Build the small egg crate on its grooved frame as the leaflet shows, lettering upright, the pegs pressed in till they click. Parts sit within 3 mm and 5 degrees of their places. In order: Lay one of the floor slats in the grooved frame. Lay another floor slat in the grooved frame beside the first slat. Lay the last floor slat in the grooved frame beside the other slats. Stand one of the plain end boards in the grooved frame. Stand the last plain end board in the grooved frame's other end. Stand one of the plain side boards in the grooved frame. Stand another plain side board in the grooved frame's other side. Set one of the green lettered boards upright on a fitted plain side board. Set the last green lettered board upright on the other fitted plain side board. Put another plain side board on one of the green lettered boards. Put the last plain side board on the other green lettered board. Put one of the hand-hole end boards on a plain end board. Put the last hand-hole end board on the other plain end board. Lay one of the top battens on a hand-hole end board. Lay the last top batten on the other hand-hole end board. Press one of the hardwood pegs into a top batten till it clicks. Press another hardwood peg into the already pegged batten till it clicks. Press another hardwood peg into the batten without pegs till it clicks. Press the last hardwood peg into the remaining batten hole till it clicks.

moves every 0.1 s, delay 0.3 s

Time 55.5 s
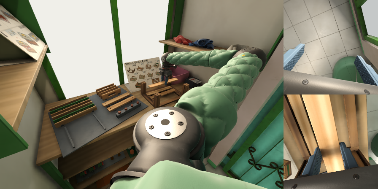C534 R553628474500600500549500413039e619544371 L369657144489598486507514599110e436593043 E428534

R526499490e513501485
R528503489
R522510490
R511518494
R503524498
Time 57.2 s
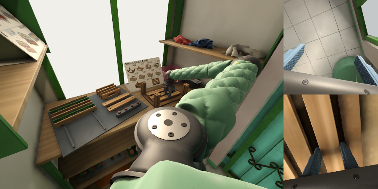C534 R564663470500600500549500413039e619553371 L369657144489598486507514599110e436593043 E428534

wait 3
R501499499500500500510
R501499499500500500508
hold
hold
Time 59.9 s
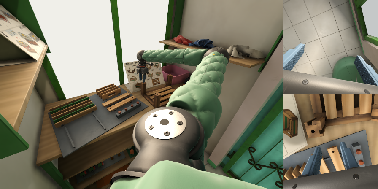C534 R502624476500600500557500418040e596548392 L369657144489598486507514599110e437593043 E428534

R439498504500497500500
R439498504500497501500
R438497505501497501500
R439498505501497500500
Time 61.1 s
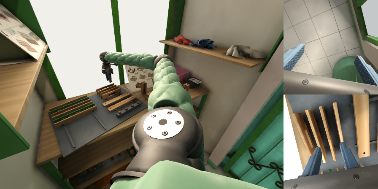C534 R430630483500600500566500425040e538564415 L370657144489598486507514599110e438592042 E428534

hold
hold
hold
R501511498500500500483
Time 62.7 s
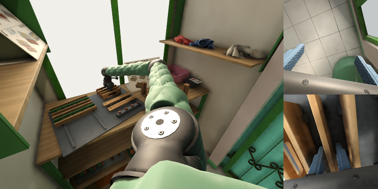C534 R428661484500600500566500425023e530570416 L370657144489598486507514599110e438591042 E428534

R501497499500500500477
hold
R500498499
hold
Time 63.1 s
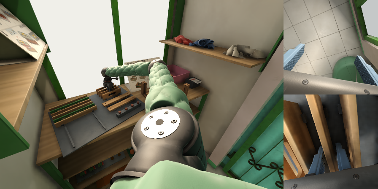C534 R428662484500600500566500425023e529571416 L370657144489598486507514599110e438591042 E428534

hold
hold
R501486499
R501472499
R501458499
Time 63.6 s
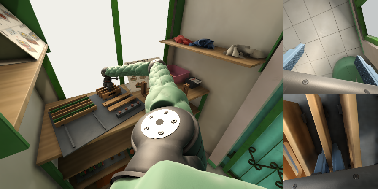C534 R428662484500600500566500425008e529571416 L370657144489598486507514599110e438591042 E428534

R502450499e503487501
R508442500500501500500
R517438501500504500500
R534448503500508500500
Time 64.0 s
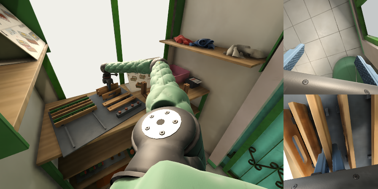C534 R428649483500600500566500425008e532568416 L370657144489598486507514599110e438591042 E428534

R548462505500512500500
R560477507500515500500
R564488507501517501500
R565496507501519500500
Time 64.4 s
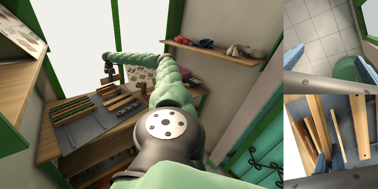C534 R438626485500600501559501420008e542562415 L370657144489598486507514599110e438591042 E428534

R565497507500520500500
R566498507500521500500
R564498507501521500500
R564498507501522500500e536493483
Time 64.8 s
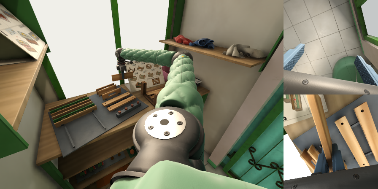C534 R465623488500600502536502407008e562557410 L370656144489598486507514599110e437591042 E428534

R565498507501522500500
R564498507501523500500
R563498507501522500500
R563497507501522500500
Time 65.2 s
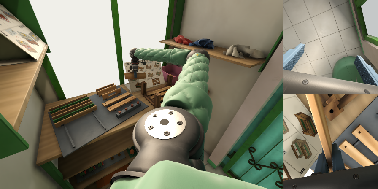C534 R493623492500600503504503400008e580553402 L370657144489598486507514599110e437592042 E428534

R564497507501522499500
R565498507501522499500e522496484
R566498507501523499500
R565498506501522500500
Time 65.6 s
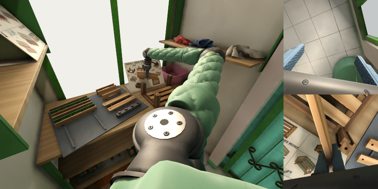C534 R517624495501600504475504403008e593549394 L369658144489598486507514599110e437592042 E428534

R566497507501521500500
R568497507501521499500e515498487
R566498507501520499500
R562499506501518499500
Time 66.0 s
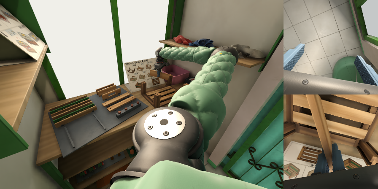C534 R548623498503600505441506419008e602546386 L369657144489598486507514599110e437592042 E428534

R561499506501516499500
R550500505501513499500
R541502504500510499500
R528503502500506499500
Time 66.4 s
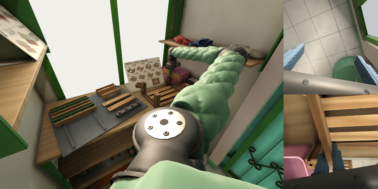C534 R576623502505600504421507440008e608545381 L369657144489598486507514599110e436592042 E428534

R517505501500504500500
R508503500
hold
hold
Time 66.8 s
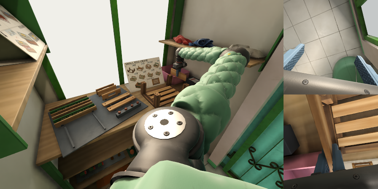C534 R590625504507600504414508450008e609545380 L369657144489598486507514599110e436593042 E428534

hold
R501502498498500498500
R502506498496501497500
R501508499
R501506499
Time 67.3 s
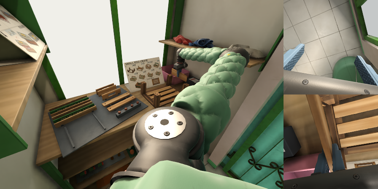C534 R592626504507600504413508451008e609546380 L369657144489598486507514599110e436593042 E428534

R501504499
R501502499
R501502499501500500500
R500502499502500501500
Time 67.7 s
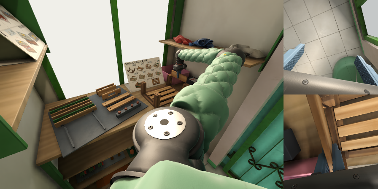C534 R593630504509600500413508452008e607547382 L369657144489598486507514599110e437593042 E428534

R500502499503500501500
R501501499503500502500
hold
hold
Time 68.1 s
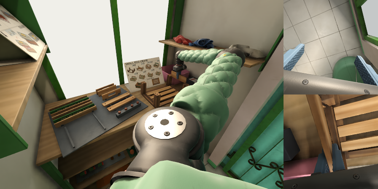C534 R593631504509600501413508452008e607547382 L369657144489598486507514599110e436592042 E428534

hold
hold
R500501499500500502500
R500503499499500503500
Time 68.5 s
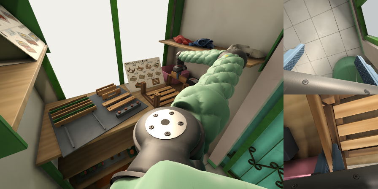C534 R593632504507600504413508452008e609548381 L369657144489598486507514599110e436593042 E428534

R500505499498500504500
R500507499497500505500
R500511499
R501516499
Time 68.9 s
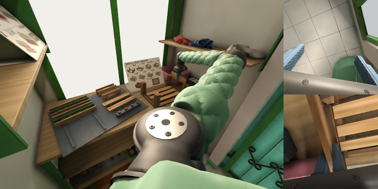C534 R593634504504600503413505452008e609549381 L369657144489598486507514599110e436593043 E428534

R500523499
R500528499
R500531499
R500531499
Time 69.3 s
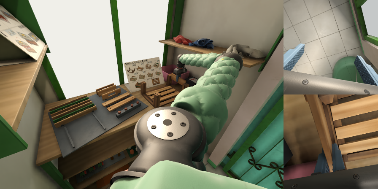C534 R593639504500600500412500452008e607552383 L369657144489598486507514599110e436593043 E428534

R500527498
R500521498
R500513499
R500507499500500500514
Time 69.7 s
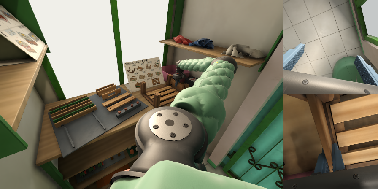C534 R593654504500600500413500451008e605557385 L369657144489598486507514599110e436593042 E428534

R501502498
hold
hold
R501498499
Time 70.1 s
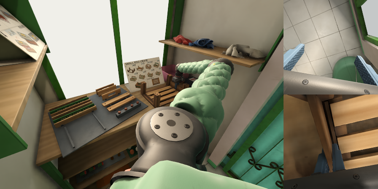C534 R592660504500600500413500451008e603560386 L369657144489598486507514599110e436592042 E428534

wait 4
R501483499
R501467498
R501454498501500499500
R499446498502500499500
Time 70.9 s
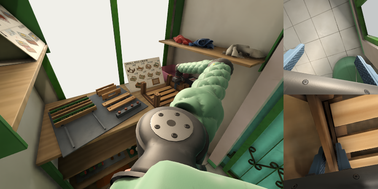C534 R593660504501600500413500451022e603560387 L369657144489598486507514599110e436592042 E428534

R496441498502500498500e510482490
R490440498501498498518e506483494
R470456497500493500500e499486500
R449473496499488501500e493491505
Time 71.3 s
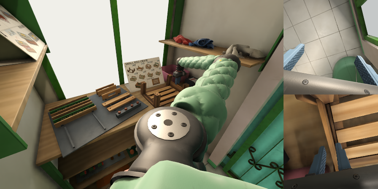C534 R593643504502600501413502451022e607553383 L369657144489598486507514599110e436592042 E428534

R438488495498485502500e488499511
R437495495498483502500e486502512
R436498494499482502500e485504513
R437498493499482501500e483505514
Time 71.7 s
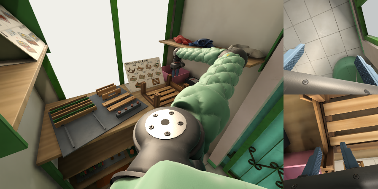C534 R583625503503600502416504446041e608547382 L369657144489598486507514599110e436593043 E428534

R436497493500480501500
R437498493500480500500
R436498493500479500500
R437498494500479500500
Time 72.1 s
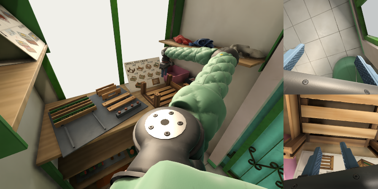C534 R556624501501600501433501426040e602548387 L369657144489598486507515599110e437592042 E428534

R437498494500479501500
R436498494500478501500e469511520
R439498494500479500500e468512519
R439498494500479500500
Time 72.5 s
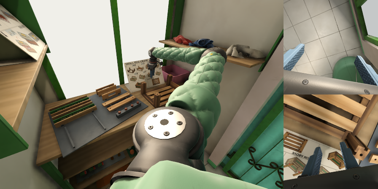C534 R529624499501600500458501409040e593549394 L369657144489598486507514599110e437592042 E428534

R436498493500478500500
R438498494500479500500
R437498494500479501500
R436498493500479501500
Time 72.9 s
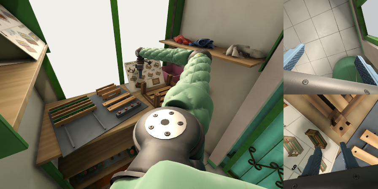C534 R498623497500600500494500400040e580553402 L369657144489598486507515599110e437592042 E428534

R438498493501480500500
R436497493501480500500
R436498494500481500500
R437499494500483500500
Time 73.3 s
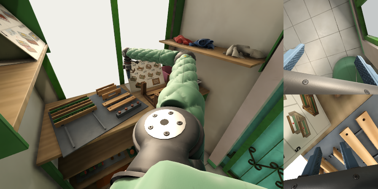C534 R474624495500600500521500402040e563557409 L370657144489598486507514599110e437592042 E428534

R439501494501484500500e445508510
R443505494501485500500
R456510495501489501500
R469518495500493500500
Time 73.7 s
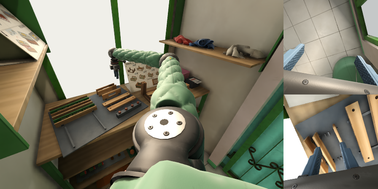C534 R443624493500600500551500414040e542562415 L370657144489598486507515599110e438592042 E428534

R484518498500496500500
R493514498
R499507499
hold
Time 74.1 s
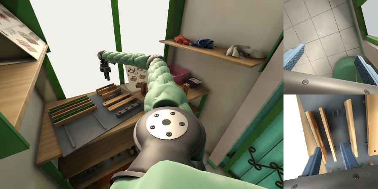C534 R425628492500600500564500423040e525564417 L370657144489598486507514599110e438591042 E428534

hold
hold
hold
hold
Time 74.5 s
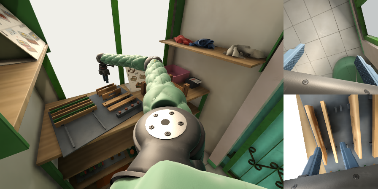C534 R421634491500600500566500425040e523566417 L370657144489598486507514599110e438591042 E428534

R502497499
hold
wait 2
R500512498500500500483
R501526499
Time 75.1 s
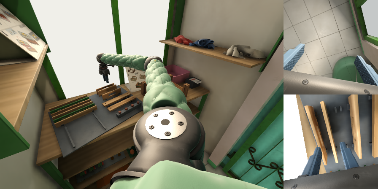C534 R422634491500600500566500425040e523566417 L370657144489598486507514599110e438591042 E428534

R501535499
R501537499
R501533499
R501529499
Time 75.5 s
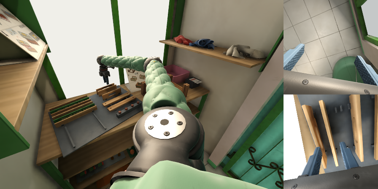C534 R421639491500600500566499425039e522567417 L370657144489598486507514599110e438591042 E428534

R501523498
R501517499e491505498
R501510499
R500505499
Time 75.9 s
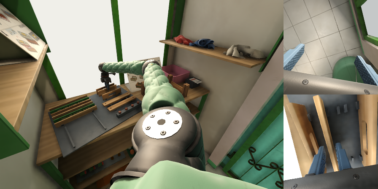C534 R422655491500600500566499425023e520572416 L370657144489598486507514599110e438591042 E428534

hold
R501499499
R501498498501500500477
R500498498
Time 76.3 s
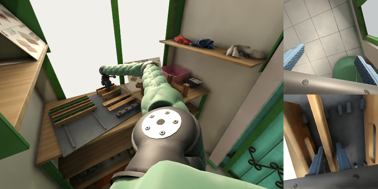C534 R422662491500600500566500425023e518574416 L370657144489598486507514599110e438591042 E428534

R500498499
hold
hold
hold
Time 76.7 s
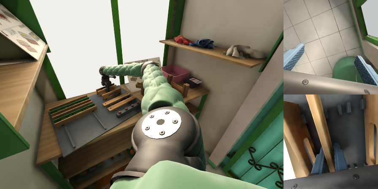C534 R422662491500600500566500425009e518574416 L370657144489598486507514599110e438591042 E428534

R501486499
R501473499
R501459499
R502451498
R506443497500502500500
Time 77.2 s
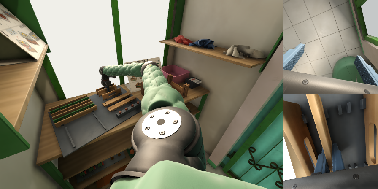C534 R422660491501600500566500425008e519573416 L370657144489598486507514599110e438591042 E428534

R513442495499506500500
R525449492499513500500
R534461490500518500500
R537476489500521500500
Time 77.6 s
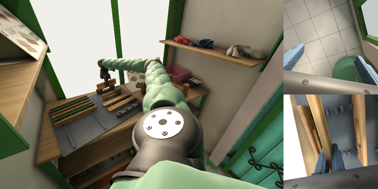C534 R422641491500600501565500424008e524568416 L370657144489598486507514599110e438591042 E428534

R536485489500522500500
R535493489499522500500
R533496490499522500500
R532497490500522500500
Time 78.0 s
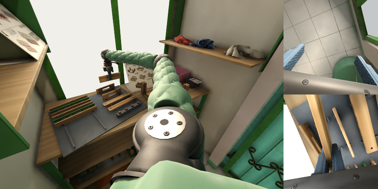C534 R433625488500600501549501413008e539562415 L370657144489598486507514599110e438591042 E428534

R530498490500521500500
R531498491500521500500
R531498491499522500500e523496494
R529497491499521500500e522498493
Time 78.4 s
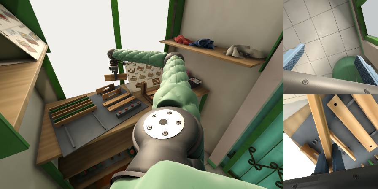C534 R449623484500600501514501401008e553559412 L370657144489598486507514599110e438592042 E428534

R529497491500522500500e523497492
R530498491500522500500e523496491
R531498490500522500500
R532498490500522500500
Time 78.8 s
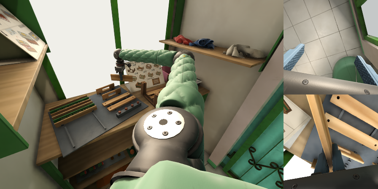C534 R461622480500600500481500402008e565556409 L370657144489598486507514599110e437591042 E428534

R531498490500521500500
R532498490499521500500
R533498490499521500500
R533499490500520500500e523497487
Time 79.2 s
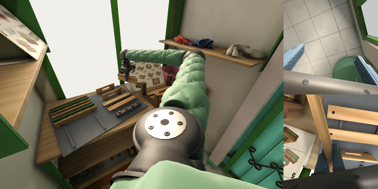C534 R474623476500600500450501413008e577553403 L370657144489598486507514599110e437592042 E428534

R534500490500520500500
R530500491500517500500
R525502492500513500500
R518503494500509500500
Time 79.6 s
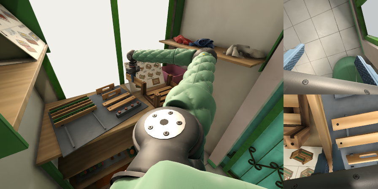C534 R488623473500600500426500433008e588551397 L370657144489598486507514599110e437592042 E428534

R512504496500505500500
R506503497
R502500498
R501498499500500500500
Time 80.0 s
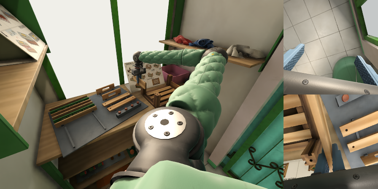C534 R498625470500600500414500450008e595549392 L369657144489598486507514599110e437592043 E428534

hold
R502497498
R512498495499500500500
R524498492498500499500
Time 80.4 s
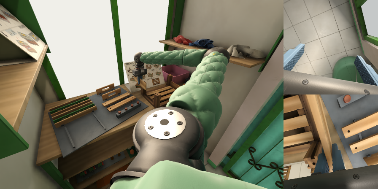C534 R500626469500600500413500451008e597548391 L369657144489598486507514599110e437592042 E428534

R533498489498500499500e518497486
R535497488498500499500e520499484
R532498490498500499500
R524500492
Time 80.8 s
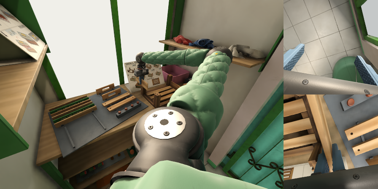C534 R504626468501600499413500451008e600547389 L370657144489598486507514599110e437592042 E428534

R516503494499500499500
R510505496
R505506498
R502505499
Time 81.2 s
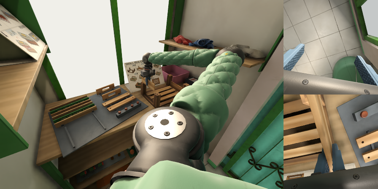C534 R517626464502600496413500451008e607546383 L369657144489598486507514599110e437592043 E428534

R501504500
R501503500
R500502499501500501500
R500501499502500501500
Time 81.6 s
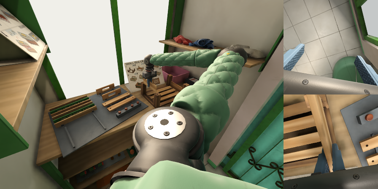C534 R520629463503600495413500451008e608545382 L369657144489598486507514599110e437593043 E428534

R501501499503500501500
R501501498503500502500
hold
hold
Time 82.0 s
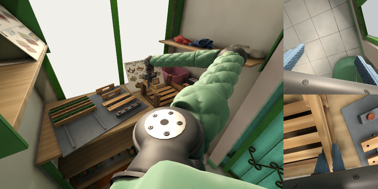C534 R520631464502600496413500451008e608545382 L369657144489598486507514599110e437592043 E428534

R500498499501500500500
hold
hold
R501509499
